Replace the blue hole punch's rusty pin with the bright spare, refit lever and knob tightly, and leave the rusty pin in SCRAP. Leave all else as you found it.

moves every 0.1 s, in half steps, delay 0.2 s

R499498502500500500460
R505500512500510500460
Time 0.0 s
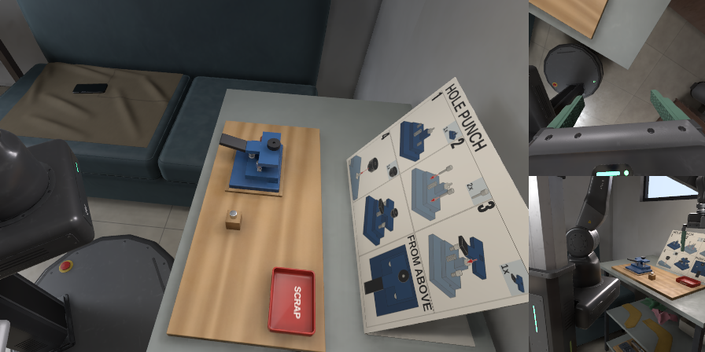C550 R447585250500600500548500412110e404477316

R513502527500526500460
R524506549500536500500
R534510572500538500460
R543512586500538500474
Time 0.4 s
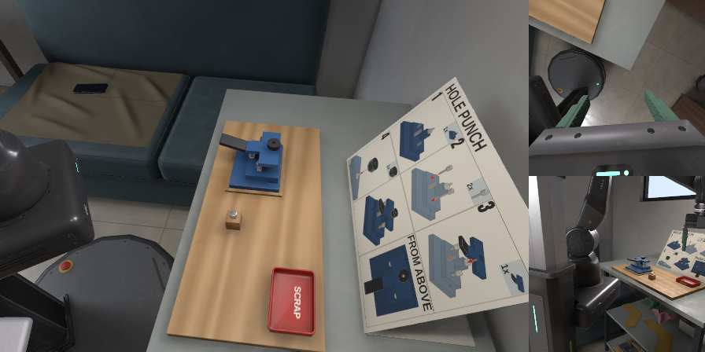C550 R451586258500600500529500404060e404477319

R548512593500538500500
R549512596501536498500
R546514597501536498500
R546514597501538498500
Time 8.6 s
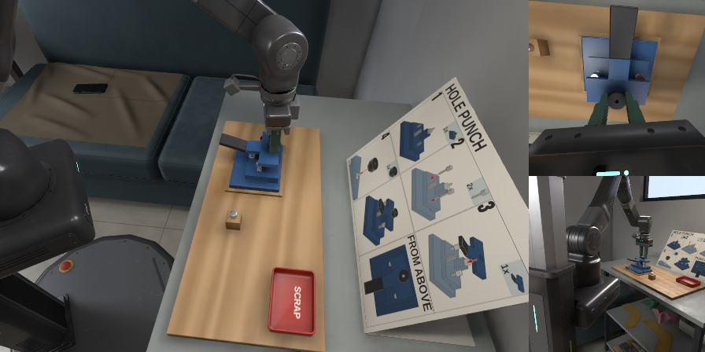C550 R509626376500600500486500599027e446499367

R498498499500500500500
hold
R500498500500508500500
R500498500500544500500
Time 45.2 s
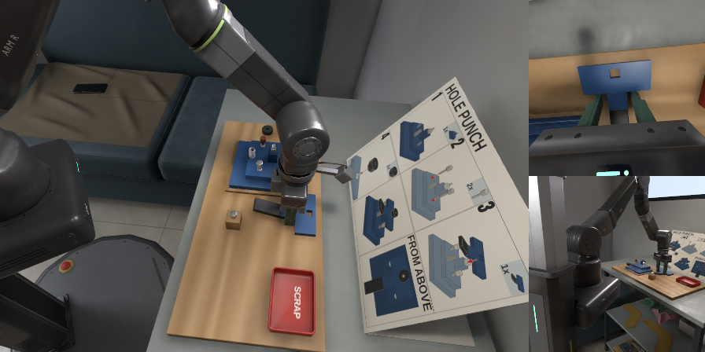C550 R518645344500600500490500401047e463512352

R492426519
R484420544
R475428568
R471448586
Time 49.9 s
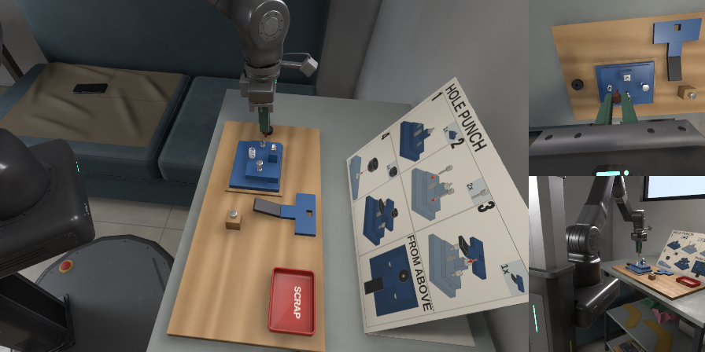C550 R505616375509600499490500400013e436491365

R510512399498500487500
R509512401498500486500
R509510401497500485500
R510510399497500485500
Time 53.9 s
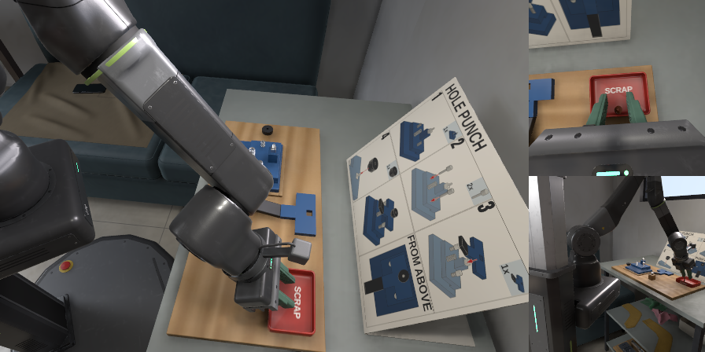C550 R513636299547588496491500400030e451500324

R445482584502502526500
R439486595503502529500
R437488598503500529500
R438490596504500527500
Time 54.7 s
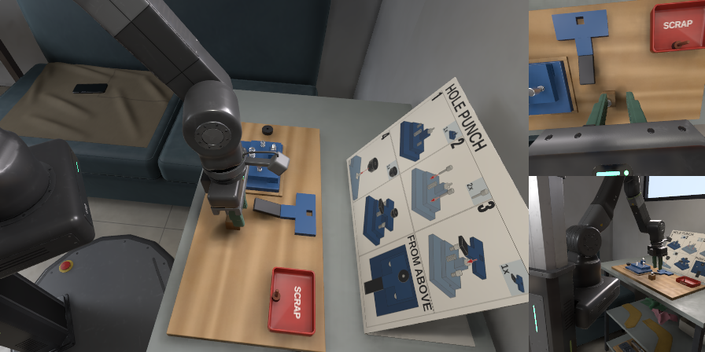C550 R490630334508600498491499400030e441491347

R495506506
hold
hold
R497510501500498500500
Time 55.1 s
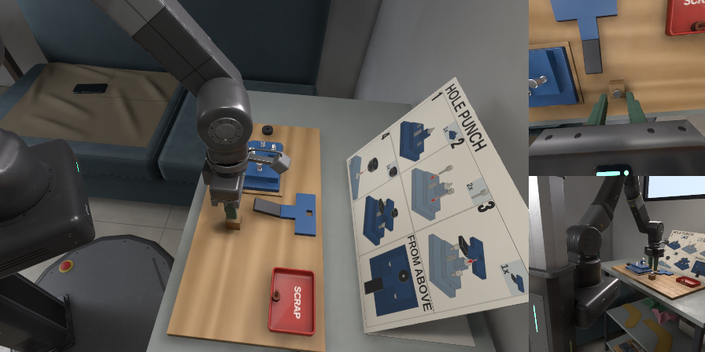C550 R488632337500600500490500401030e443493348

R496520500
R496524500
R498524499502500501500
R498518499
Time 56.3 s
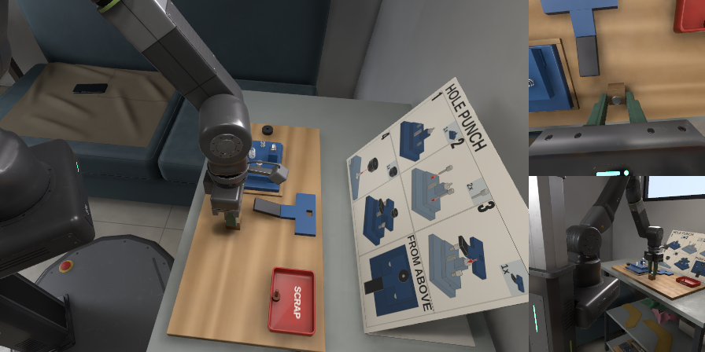C550 R488639337500600500491500400018e448497348

hold
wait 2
R498486499
R498472499
R497462501
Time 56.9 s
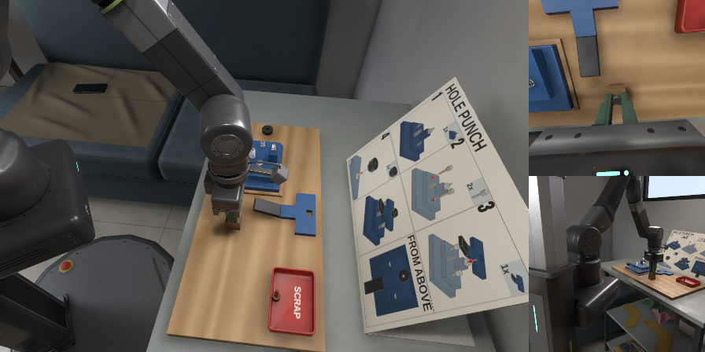C550 R488638336500600500491500400013e448496348

R498456504
R506456523
R513458548
R520468574
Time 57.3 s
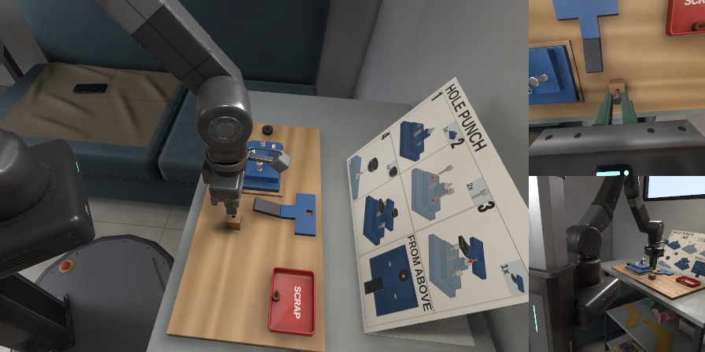C550 R488629339500600500491500400013e441491349

R529476592
R531480600
R530480602
R531480600
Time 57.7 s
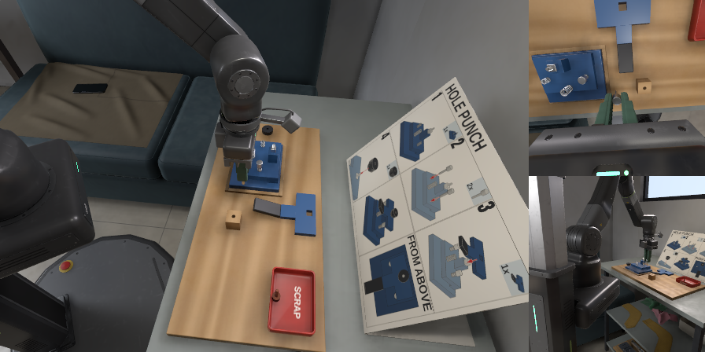C550 R494623357500600499491499400013e438491358

R530482597
R527490591
R523500580
R514514550
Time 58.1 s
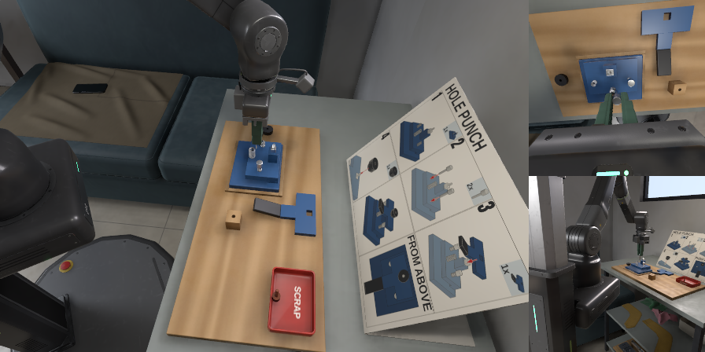C550 R501620379500600499490499400013e438494368

R505526521
R502518505501502498500
hold
hold
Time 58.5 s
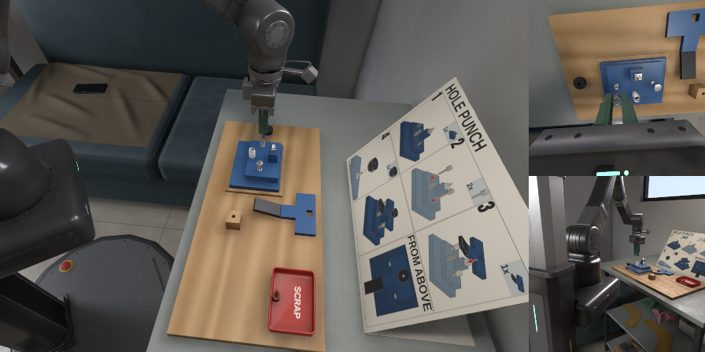C550 R503624387500600500490500401013e441497373

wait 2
R499498497
hold
R499498497
hold
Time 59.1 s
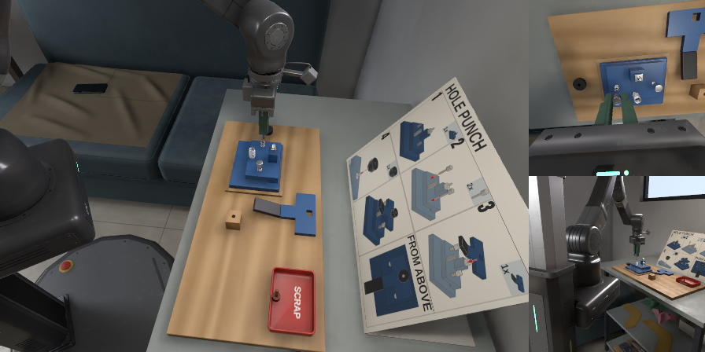C550 R503624386500600500490500401013e441497373

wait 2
R497502501
R497506501
R497508501
R498510499
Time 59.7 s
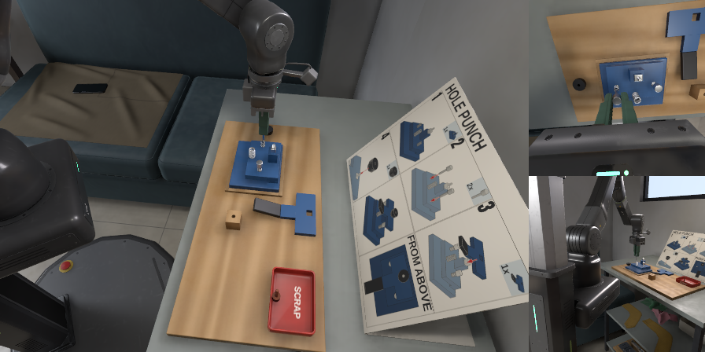C550 R503625386500600500490500401013e442498373

R498510499
R498510499
R498510499
R498510499
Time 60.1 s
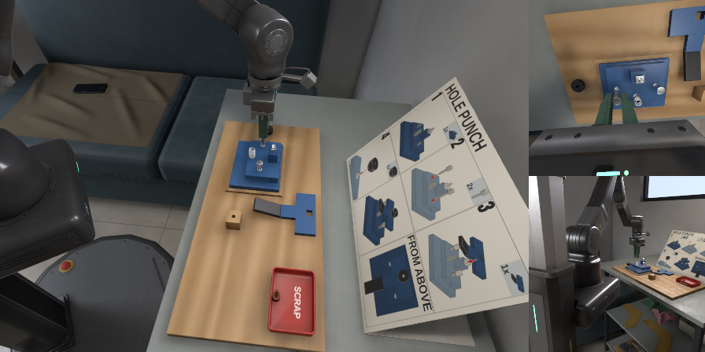C550 R503627386500600500490500401013e443499373

R498510499
R498508499
R497508501
R497510501
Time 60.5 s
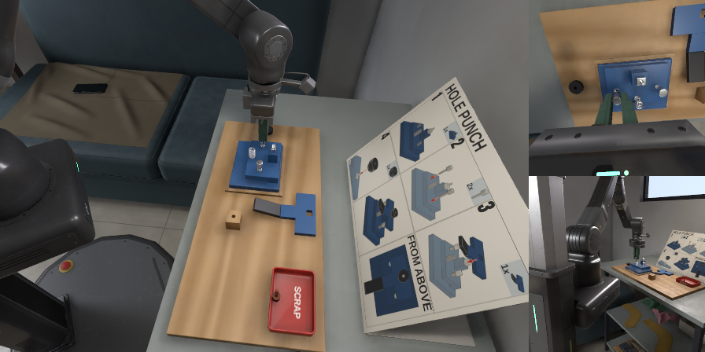C550 R503630386500600500490500401013e444500374

R498510499
R498510499
R498510499
R498508499
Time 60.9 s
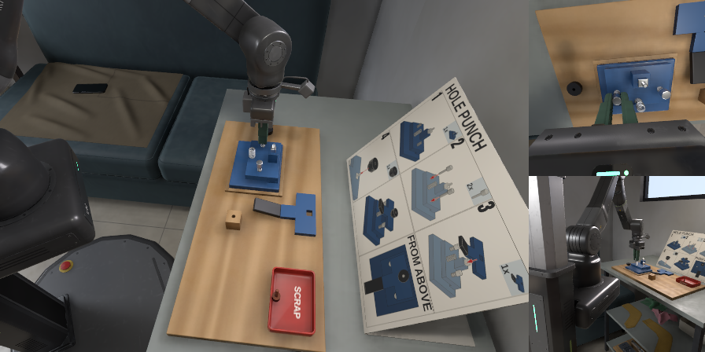C550 R503632386500600500490500401013e445501375

hold
hold
R500502500500500500517
hold
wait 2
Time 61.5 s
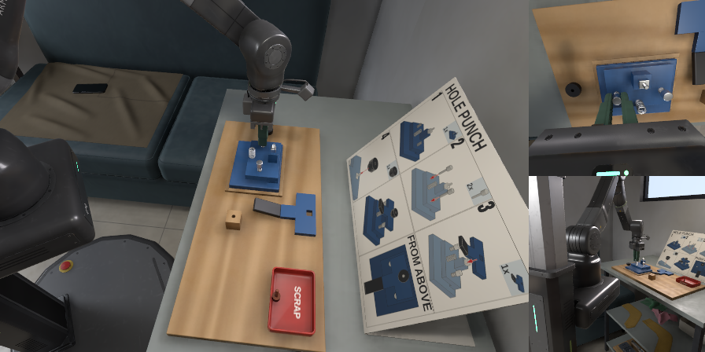C550 R503633386500600500490500401014e446502375

R498500499
hold
R498490499
R498480499
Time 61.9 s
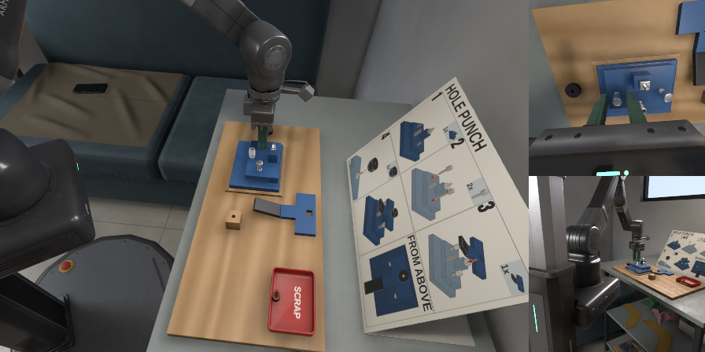C550 R503633386500600500490500401030e446502375

R501464494500500500517
R505446482
R512446459
R522468428
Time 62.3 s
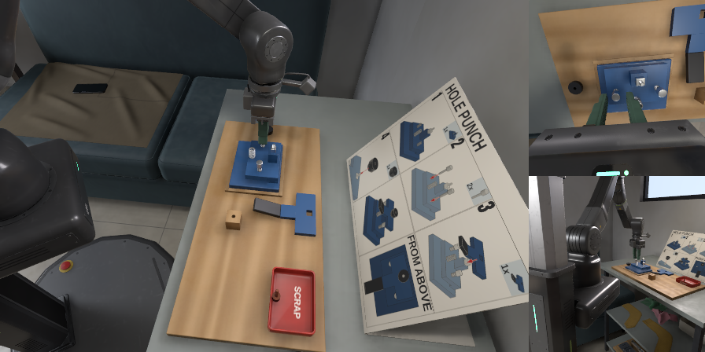C550 R504626385500600500490500401030e443498372

R529490407
R532504400
R532514400
R531520401500500500500
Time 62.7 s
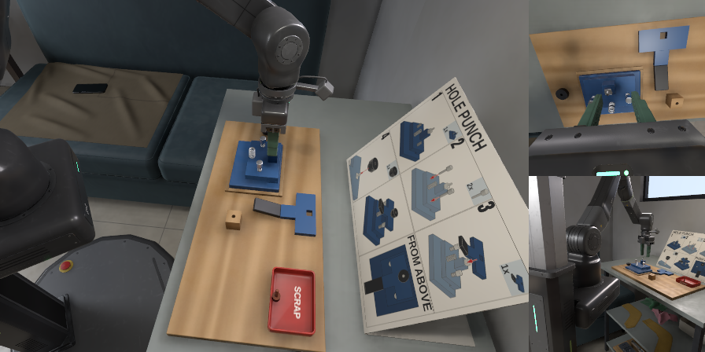C550 R510622366500600500490500401047e446497362

R529534411
R523556426
R515562449
R506550476
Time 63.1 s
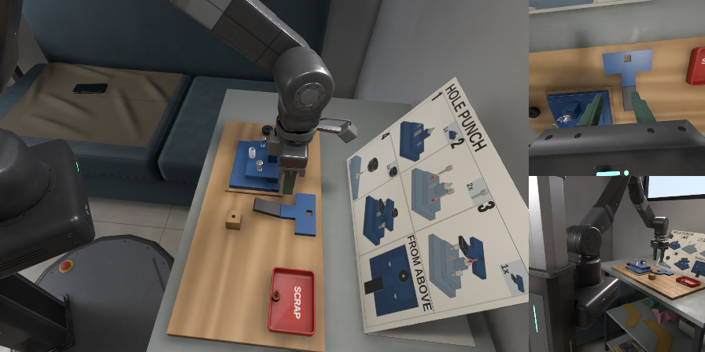C550 R517633345499600500490500401047e455503353

R501530494
R498512499
R497502501501500498500
hold
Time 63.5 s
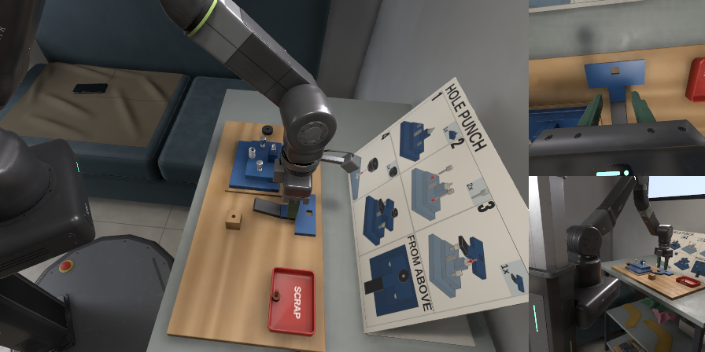C550 R518639343500600500490500401047e460508351

hold
hold
hold
R496498503
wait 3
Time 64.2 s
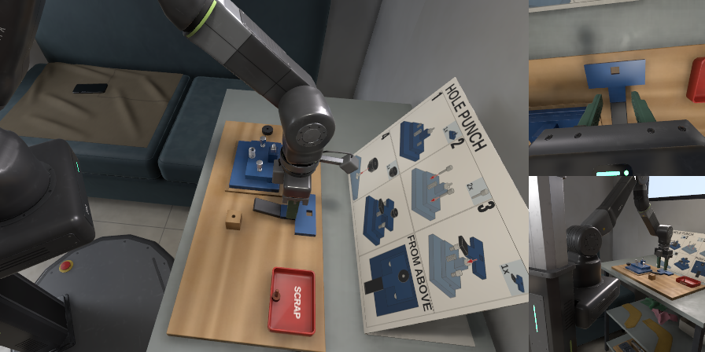C550 R518639344500600501490501401047e460508351

R498512499
R496526498497500501500
R496528498
R497524501
R497516501
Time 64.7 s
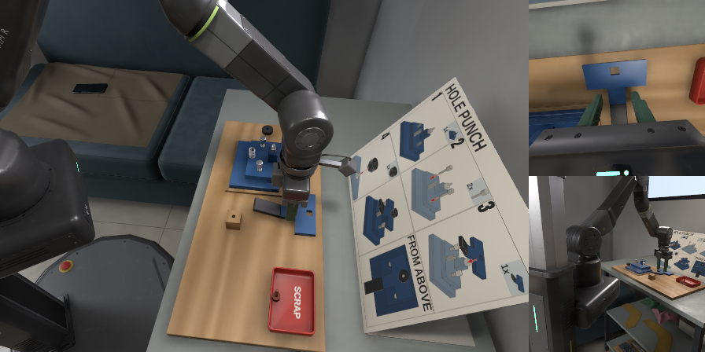C550 R518642343500600500490499401047e462511352

R499508502
hold
R498500499
R498500499501500498474
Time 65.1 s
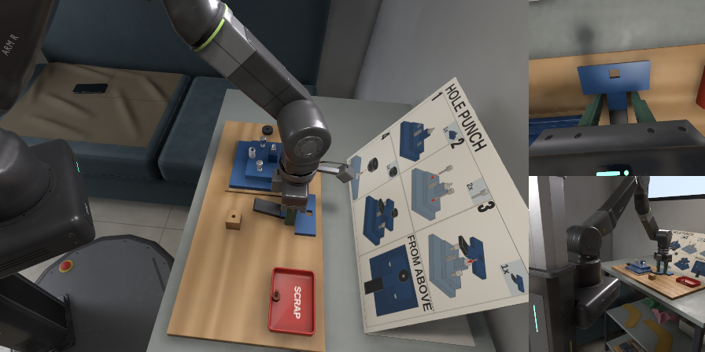C550 R518646343500600499490499401047e463513352

hold
R497498501500500500500
hold
hold
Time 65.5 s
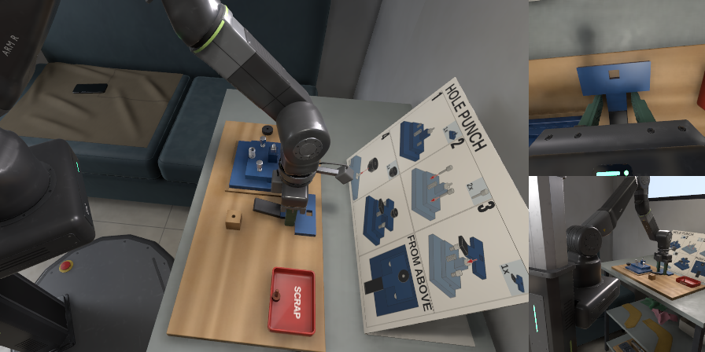C550 R518646343500600500490500401032e463513352

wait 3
R497490501
R497480501
R495456504
R492432511
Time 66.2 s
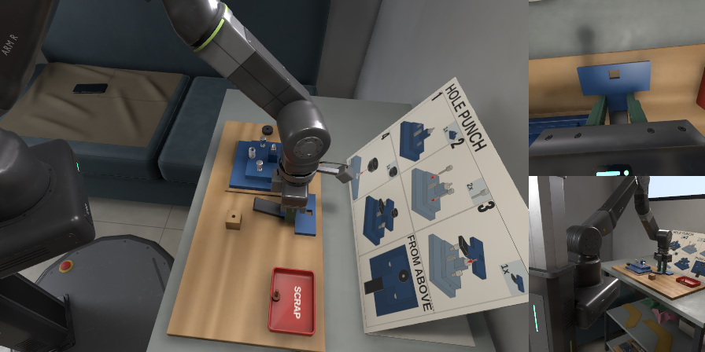C550 R518643343500600500490500401031e462512352

R482420529
R473424547
R463440562
R456456572
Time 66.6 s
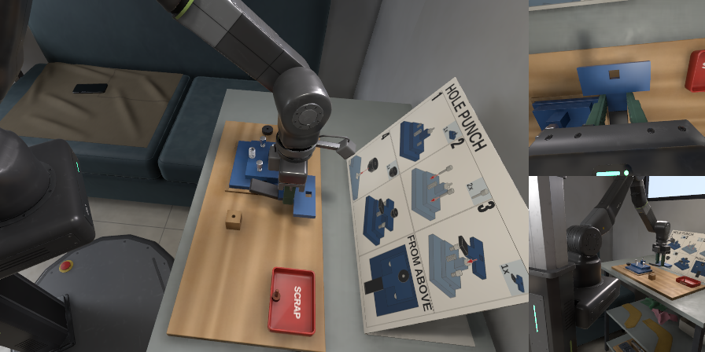C550 R514629349500600500490500401031e452501354

R455468578
R454476580
R455486578
R459492569
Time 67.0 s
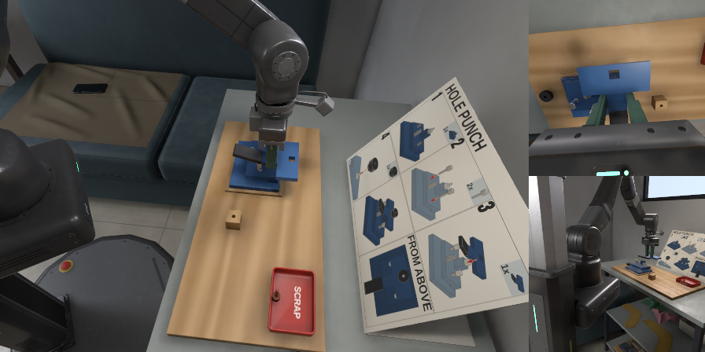C550 R504622366500600499490499401031e442494362

R471502546
R484510521
R495510506502500501500
hold
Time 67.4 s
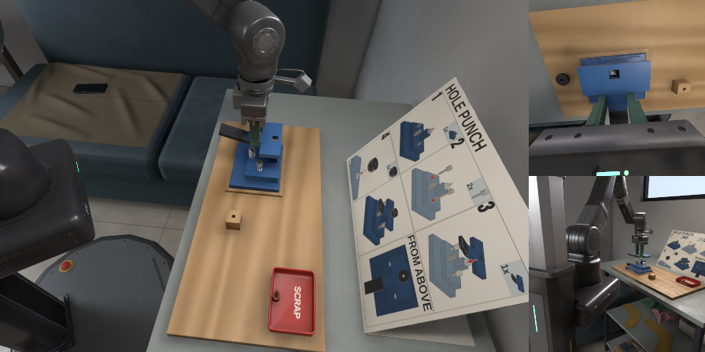C550 R498623377500600500490500401031e438493367

hold
hold
R497500501
R497504501
R498508499
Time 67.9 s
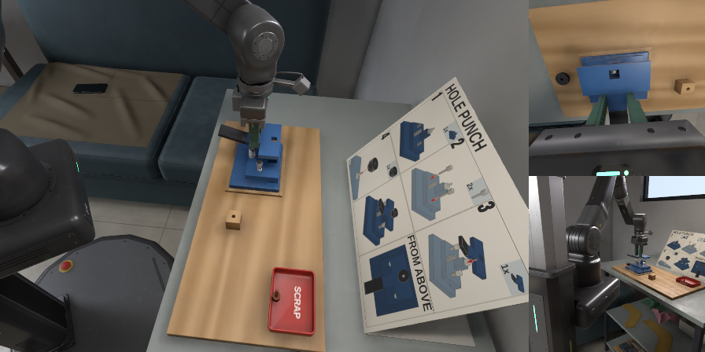C550 R498623377500600500490500401031e439494367

R498508499
R498508499
R498508499
R498508499
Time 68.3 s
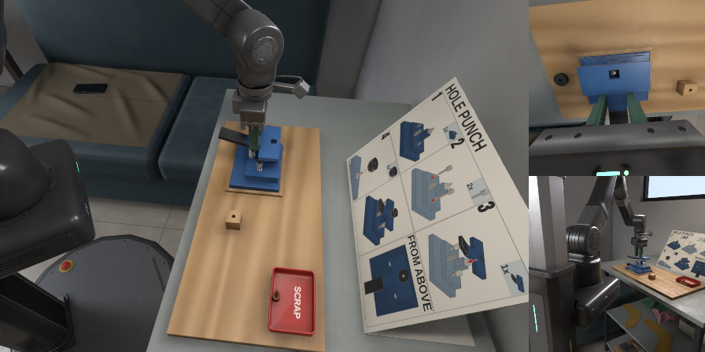C550 R498626377499600500490500400031e440495368

R498508499
R498510499
R498510499
R498510499
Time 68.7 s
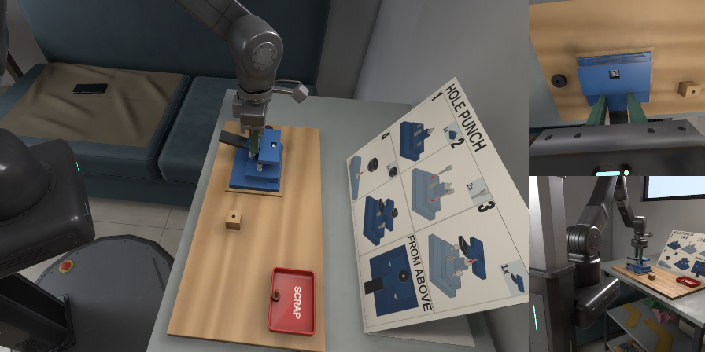C550 R498628377500600500490500400031e442496369

R497506501
hold
hold
R498500499500500500516
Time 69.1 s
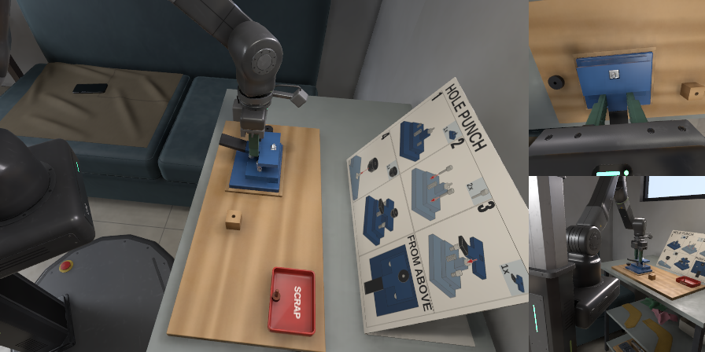C550 R498630377500600500490500401031e443497369

hold
hold
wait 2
R498488499
R499474502500500500497
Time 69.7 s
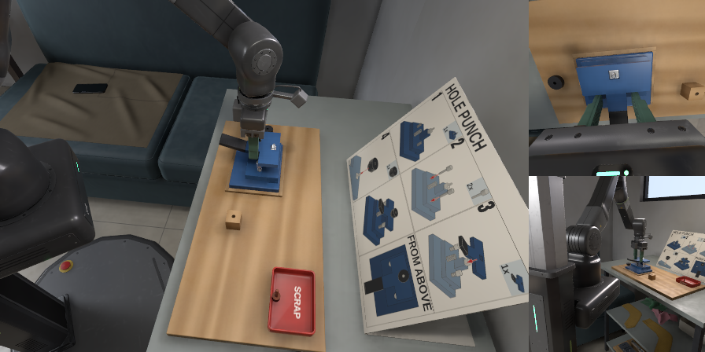C550 R498630377500600500490500401047e443497369

R503468515500488500500
R508472536500470500500
R515482562500462500500
R522496584500462500500
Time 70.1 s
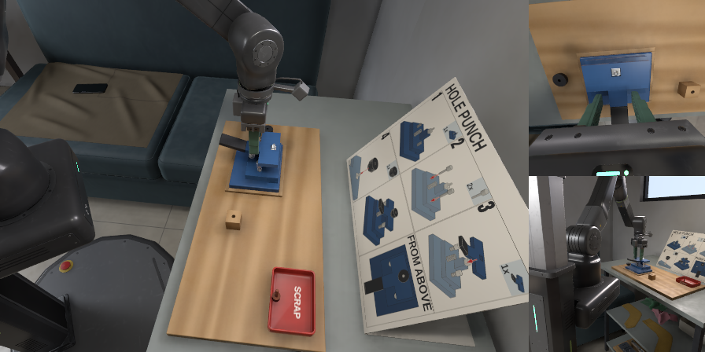C550 R499625379500600500497500400047e440495370

R523510593500462500500
R521520593501462498500
R518540577501464498500
R515558558502464501500
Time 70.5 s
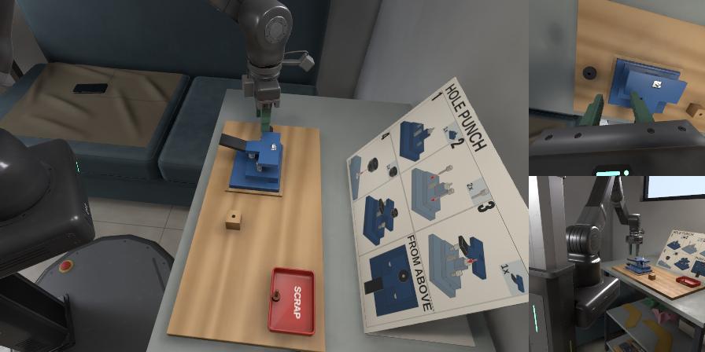C550 R504626400500600500530500405044e442501380

R509556534502462501500
R502540513501462498500
R497520501501476498500
hold
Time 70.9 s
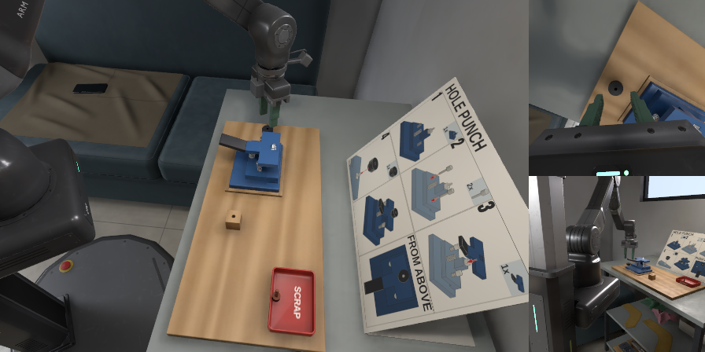C550 R506637409500600500556500417044e447510388

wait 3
R499500497
hold
hold
R499498497
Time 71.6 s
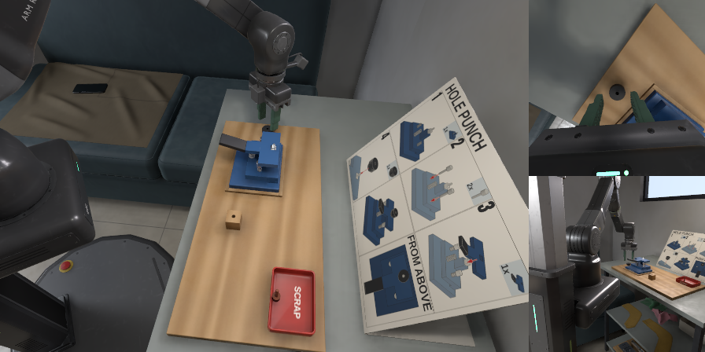C550 R506638409500600500559500419044e448511388

hold
hold
R498512499500482500500
R498524499500466500500
R500526500500462500500
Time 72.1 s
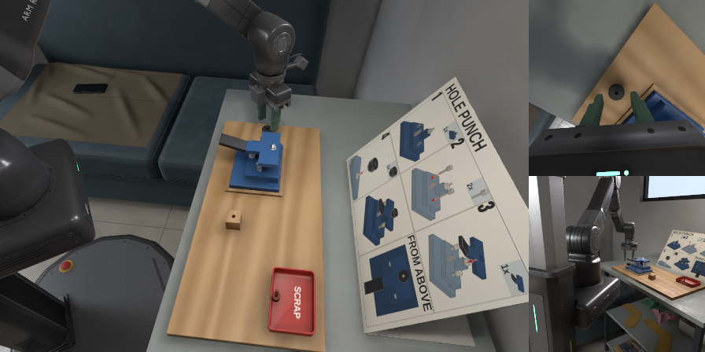C550 R506639409500600500560500420044e448511388

R500522500501462498500
R498516499501462498500
R498510499500466500500
R498504499500480500500
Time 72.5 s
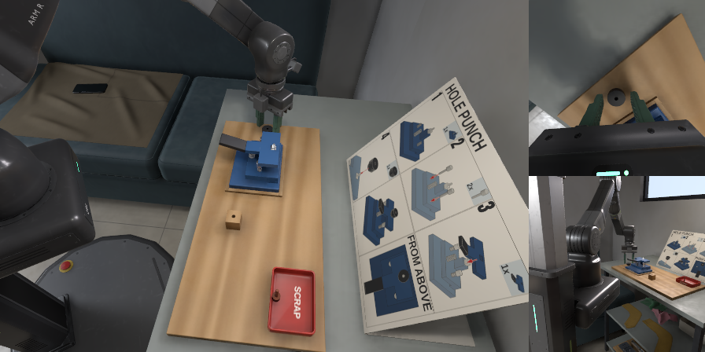C550 R506644409500600500581500441044e450514389

R498500499
hold
R498498499500500500473
hold
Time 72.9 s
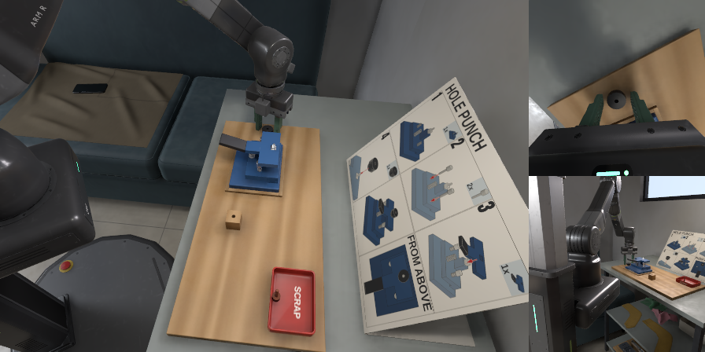C550 R506645409500600500588500452044e450515390

hold
hold
hold
hold
hold
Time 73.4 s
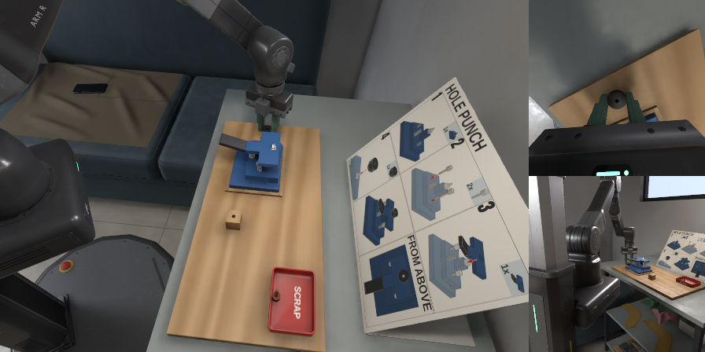C550 R506645409500600500588500452028e450515390

hold
R498492499500484500500
R499480497500466500500
R500454491500462500500
R500430479500462500500
R501422455500462500500
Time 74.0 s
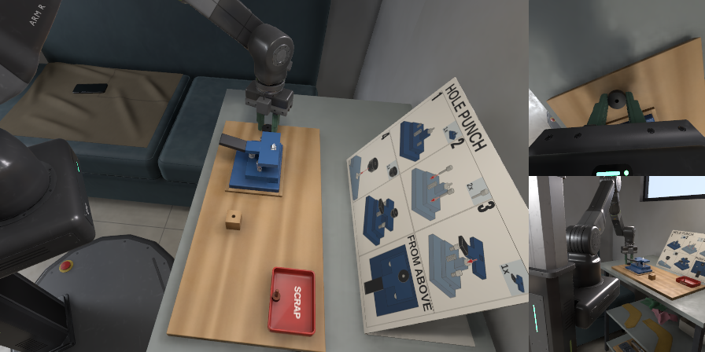C550 R506642408500600500594500467028e449512388

R503430434500464500500
R503444416500464500500
R505456408500462500500
R505468408498462499500
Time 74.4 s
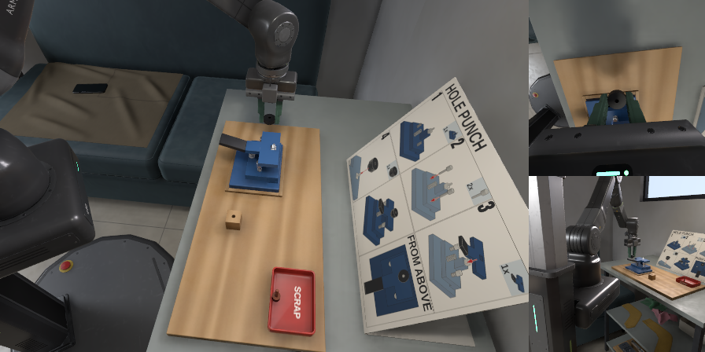C550 R507625395500600501600500499028e444501377

R503478416498462499500
R502494440498462499500
R501508469500466500500
R499510488500478500500
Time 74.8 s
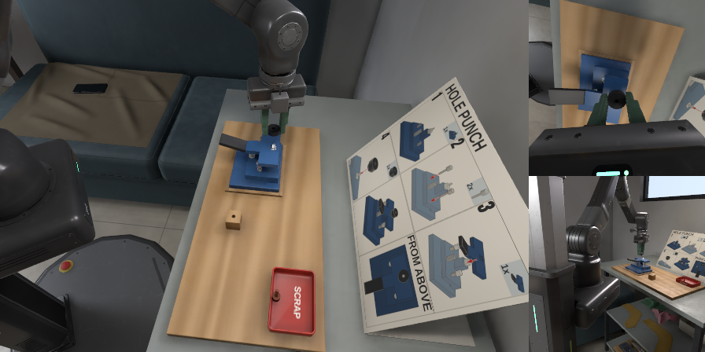C550 R509621378500600500597500524028e443497367

hold
hold
hold
hold
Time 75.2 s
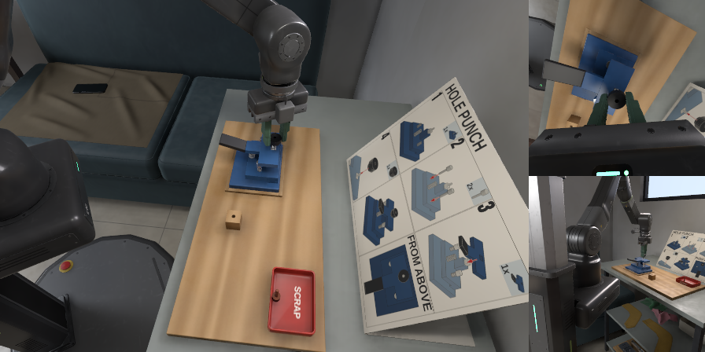C550 R509622376500600500593500537028e444497367

hold
R497498501
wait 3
R498500499
R498502499
R498506499
R498508499
R498510499
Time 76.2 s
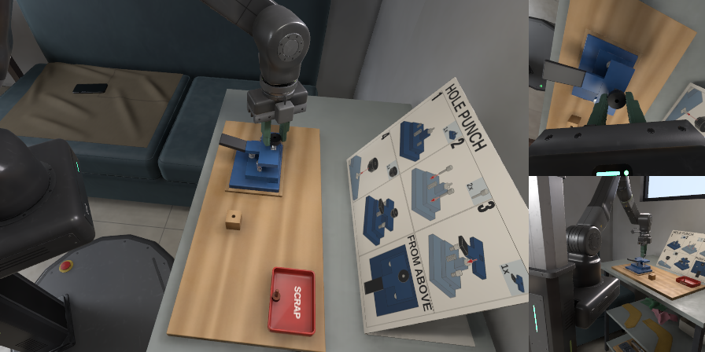C550 R509623376500600500593500537028e445498367

R498510499
R497508501
R497504501
hold
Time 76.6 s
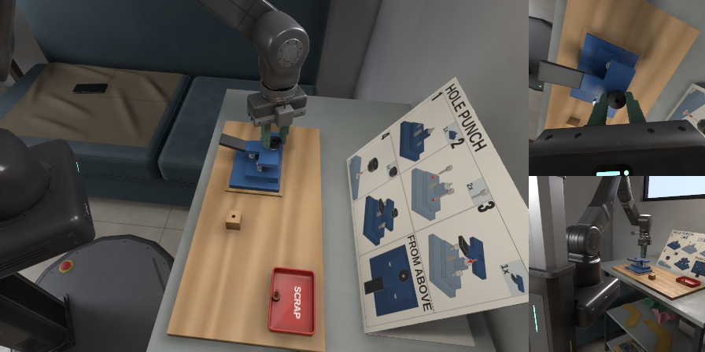C550 R509625376500600500593500537028e446499367

hold
R498500499500544500500
R498502499500590500500
R498502499500604500500
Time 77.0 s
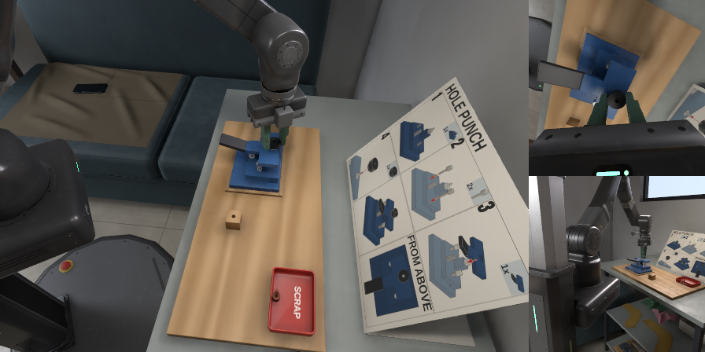C550 R509625376500600500597500524028e446499367

R498502499500606500500
R498502499500606500500
R498502499500606500500
R498502499500606500500
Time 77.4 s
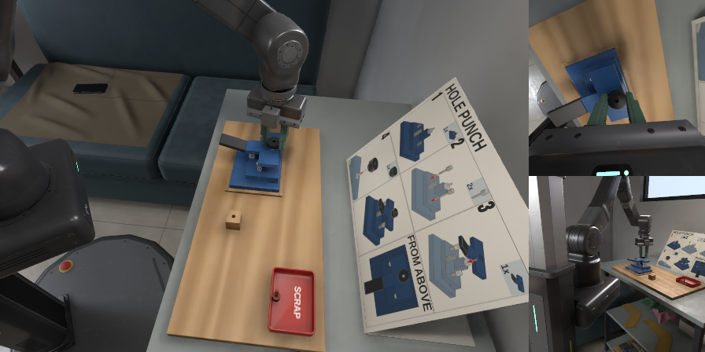C550 R509625376500600500579500439028e446499367

R498502499500606500500
R498502499500606500500
R498502499500606500500
R498502499500606500500
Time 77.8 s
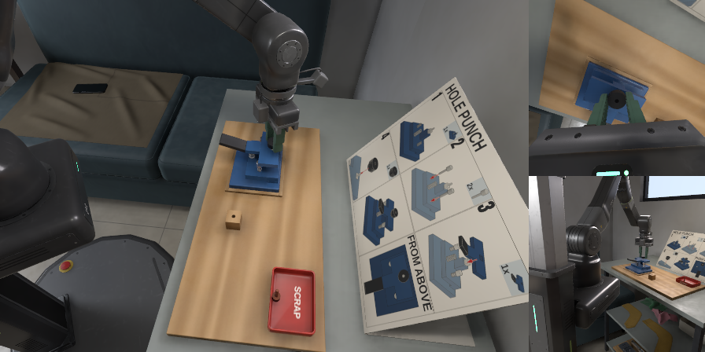C550 R509626376500600500510500400028e446499368

R498502499500606500500
R498502499500606500500
R498502499500606500500
R498502499500608500500
